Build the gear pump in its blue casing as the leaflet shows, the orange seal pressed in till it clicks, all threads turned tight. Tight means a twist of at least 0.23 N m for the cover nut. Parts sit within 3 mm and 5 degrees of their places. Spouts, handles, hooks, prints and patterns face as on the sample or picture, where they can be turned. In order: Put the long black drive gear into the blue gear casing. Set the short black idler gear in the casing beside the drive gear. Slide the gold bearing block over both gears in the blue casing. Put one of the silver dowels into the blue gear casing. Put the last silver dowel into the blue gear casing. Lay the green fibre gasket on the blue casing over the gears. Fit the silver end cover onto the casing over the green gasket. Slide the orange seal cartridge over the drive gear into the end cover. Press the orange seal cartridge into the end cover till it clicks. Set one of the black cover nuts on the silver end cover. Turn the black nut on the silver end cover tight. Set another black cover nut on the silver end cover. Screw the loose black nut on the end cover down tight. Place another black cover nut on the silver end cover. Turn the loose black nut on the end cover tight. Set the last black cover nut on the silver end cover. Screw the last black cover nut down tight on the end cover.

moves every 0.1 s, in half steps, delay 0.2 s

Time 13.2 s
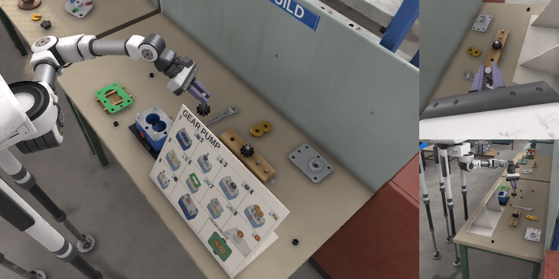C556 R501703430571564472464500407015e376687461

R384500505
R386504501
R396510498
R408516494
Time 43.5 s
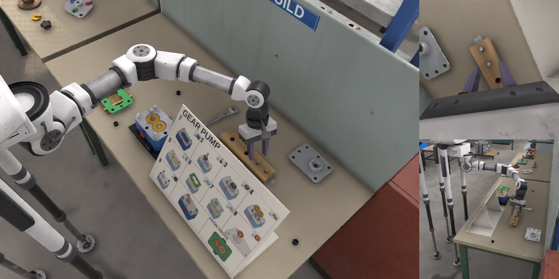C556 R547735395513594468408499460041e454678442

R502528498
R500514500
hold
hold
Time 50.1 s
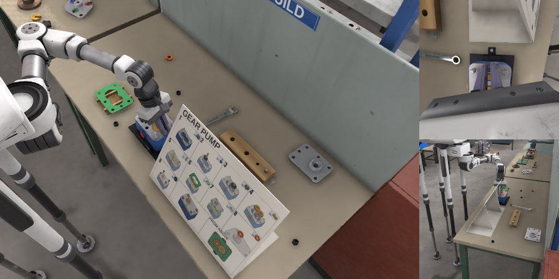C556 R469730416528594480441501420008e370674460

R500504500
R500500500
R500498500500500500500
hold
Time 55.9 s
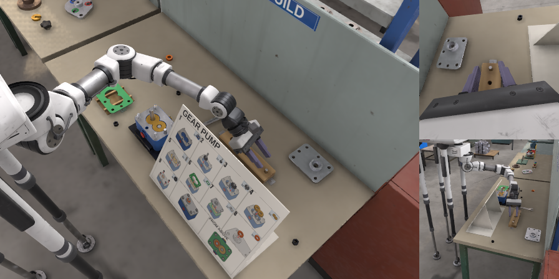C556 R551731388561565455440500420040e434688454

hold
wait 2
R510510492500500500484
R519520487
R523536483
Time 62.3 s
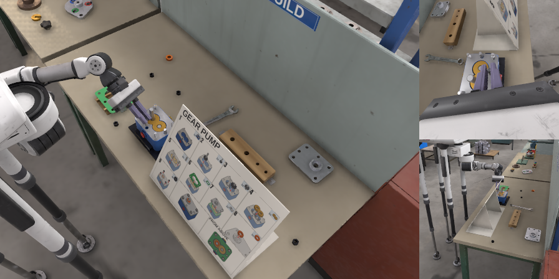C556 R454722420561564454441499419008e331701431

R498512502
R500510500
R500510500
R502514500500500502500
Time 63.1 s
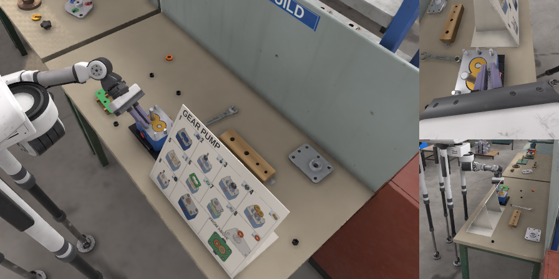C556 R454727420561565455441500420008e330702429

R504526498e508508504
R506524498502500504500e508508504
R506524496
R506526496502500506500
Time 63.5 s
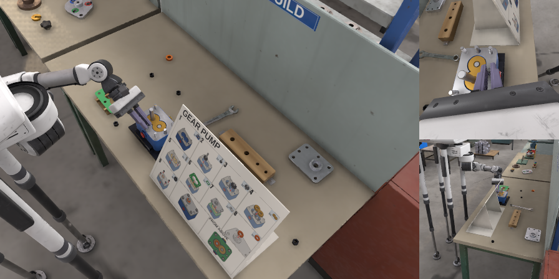C556 R454729420561565455441500419008e330703429

hold
hold
R504518498502500504500
R502512498500500502500
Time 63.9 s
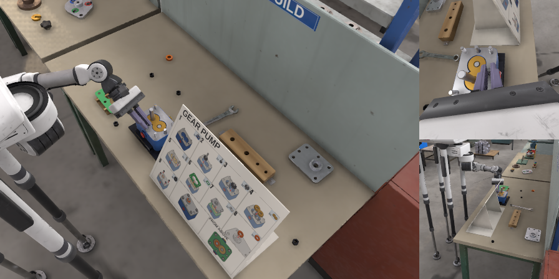C556 R454729420561565456441500419008e330703429

R502508500
R502504500
R502502500500502500500
hold
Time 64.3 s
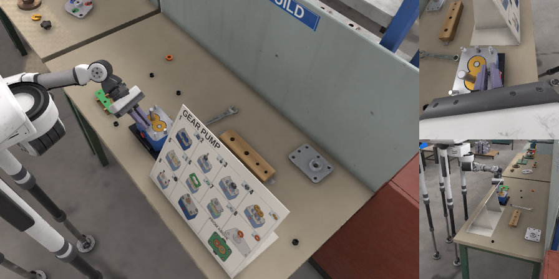C556 R454729420561565455441500419008e330704429

R500502500500500500500
hold
R500502500500500500516
hold
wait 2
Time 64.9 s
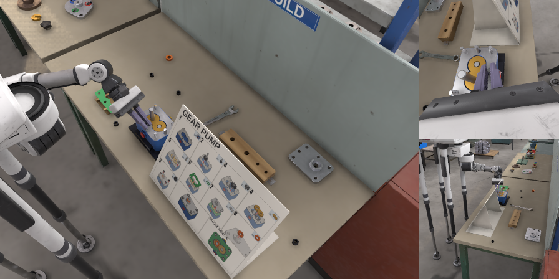C556 R454729420561565455441500420008e330704429

hold
hold
R500492500
R500480500
R500464500
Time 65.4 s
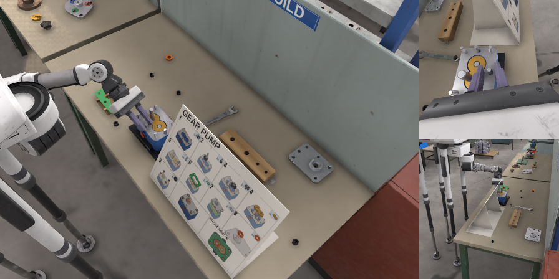C556 R454729420561565455441500420024e330704429

R500452500
R500446500
R500448500
R500460500
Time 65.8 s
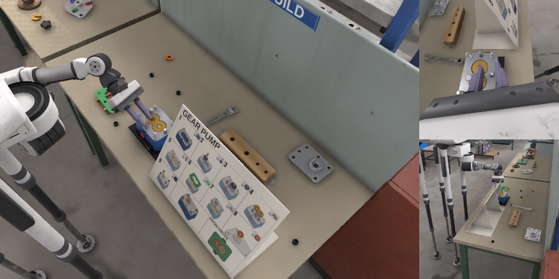C556 R454721420561565455441500420024e330701431

R500472500
R500484500
hold
hold
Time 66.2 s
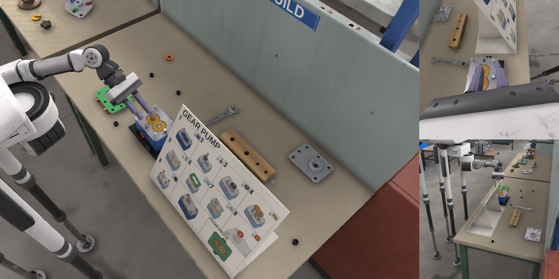C556 R454713420561565455441500420024e331697433

hold
R500500512500500502540
R497498526502500504540
R488504548508504510540
R475510565513506517540
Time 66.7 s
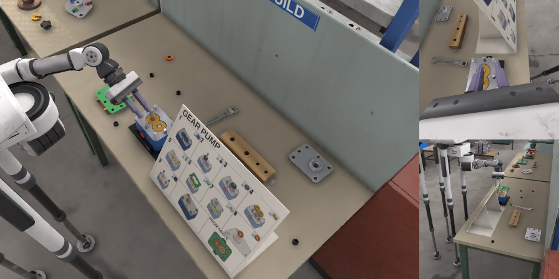C556 R454713422561566455441500419024e331696433

R459516574517508523540
R449520574521510527540
R443522572525512527540
R439524570525512527540
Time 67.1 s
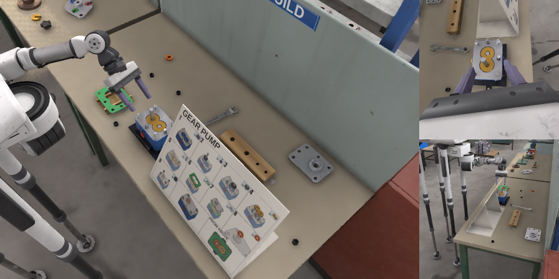C556 R447715435550576459437500422064e332689437

R435524567525510527539
R435526567527510527500
R435528565527510527500
R435532563527510527500
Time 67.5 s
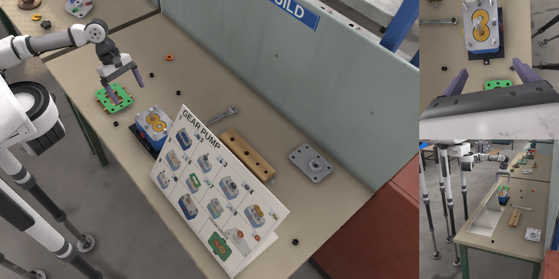C556 R436719447533589469432500427100e332679438

R433534561527510527500
R436540559527510525500
R444546552525510521500
R454550544523508517500
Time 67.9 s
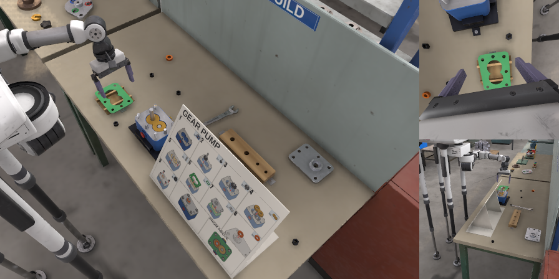C556 R421726462512598487426500433110e330671437

R473546527515506513500
R487534513
R498518504
hold
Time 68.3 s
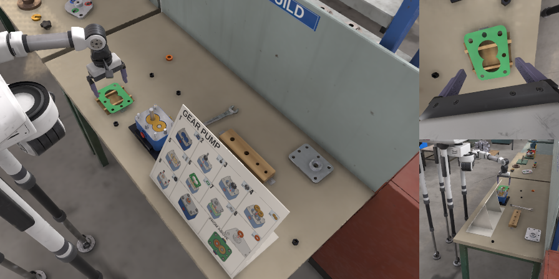C556 R413736469500600499422500437110e329670436

hold
hold
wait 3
R502510494
R504522488
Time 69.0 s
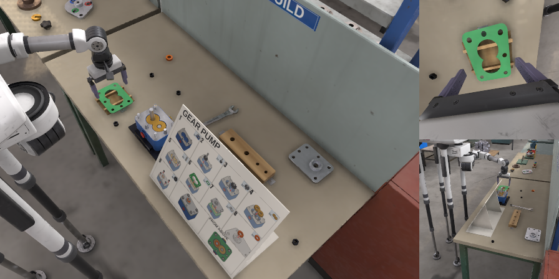C556 R413737469500600500423500437110e329670436

R504536488500502500500
R502542494
R500536498
R500524500
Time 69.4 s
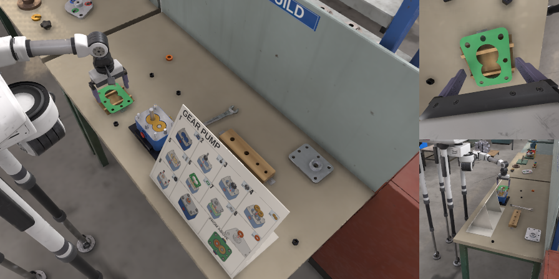C556 R413742468500600500422500437110e330672436

R500512500
hold
hold
hold
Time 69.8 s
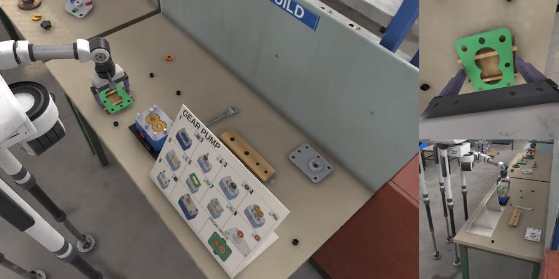C556 R413747467500600500422500437110e330675436

R500500500500500500489
hold
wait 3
R500500500500500500497
hold
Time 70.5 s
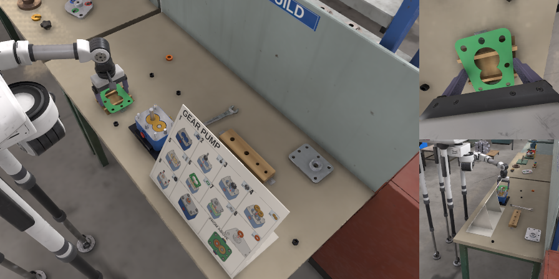C556 R413747467500600500422500437100e330675436

R500500500500500500490
R500500500500500500490
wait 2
R500488500
R500472500
R500450498
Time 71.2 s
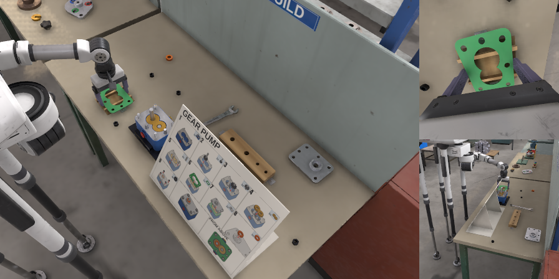C556 R413747467500600500422500437099e330675436

R504430494e498470498
R513414483e500466500
R523408471e510458506
R538416458
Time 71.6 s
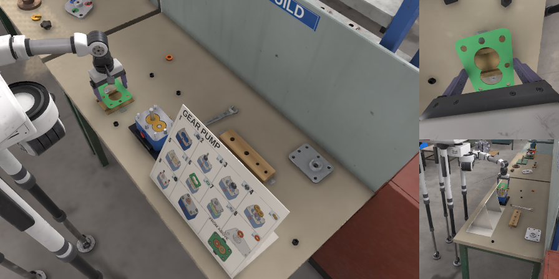C556 R414740467500600500422500437099e329670436

R552426446
R565444437
R571458433
R577470433
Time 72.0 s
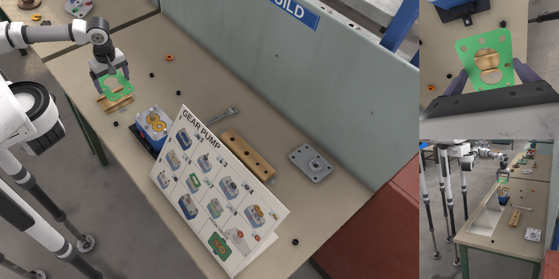C556 R419722461500600500422500437099e333662439

R581478433498500500500
R583488433
R583496435
R576508443
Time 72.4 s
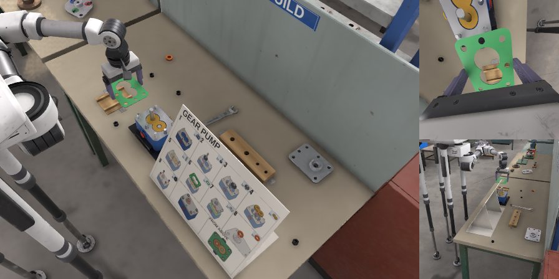C556 R435713447500600500422500437099e347655448

R566516457
R543522474
R523524487
R506516496
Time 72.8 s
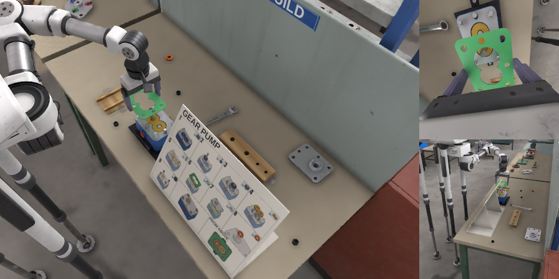C556 R453714434500600499422500437099e365652457

R502506498
hold
hold
hold
